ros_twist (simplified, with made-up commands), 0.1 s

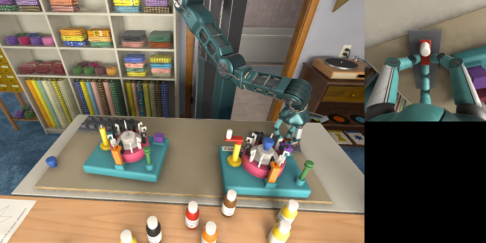R -72 516 41, 0 0 -100, 98 18 0, 16, tips 0 -19 152, 16 9 152, -10 6 151. Base. Camera 570 830 559, -39 -70 -59, -87 49 0

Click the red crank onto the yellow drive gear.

twist: {linear: {x: 0.000, y: 0.000, z: 0.000}, angular: {x: 0.00, y: 0.00, z: 0.00}}
gripper: {position: 0.001}
thumb: {thumb_x: 0.000, thumb_y: 0.000, thumb_z: 0.000}
index: {index_x: 0.000, index_y: 0.000, index_z: 0.000}
middle: {middle_x: 0.000, middle_y: 0.000, middle_z: 0.000}
cmd_vel: {linear: {x: 0.000, y: 0.000}, angular: {z: 0.00}}
